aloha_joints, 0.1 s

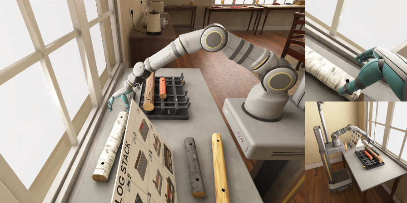R joints 18 57 5 69 39 23 -38, 664 -77 879, 3 26 -97, 100 -9 1, 74, tips 13 -4 105, 18 83 106, 3 83 105. Torso joints 576. Base. Camera 488 584 1373, 2 -83 -56, -100 -2 -1
[0.311, 0.995, 0.092, 1.205, 0.677, 0.407, -0.666, 0.92, 0.013, -0.004, 0.105, 0.018, 0.083, 0.106, 0.003, 0.083, 0.105, 0.576, 0.000, 0.000, 0.000]

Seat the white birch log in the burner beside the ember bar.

[0.195, 0.954, 0.077, 1.235, 0.683, 0.382, -0.546, 0.92, 0.013, -0.004, 0.105, 0.018, 0.082, 0.106, 0.003, 0.083, 0.105, 0.576, 0.000, 0.000, 0.000]
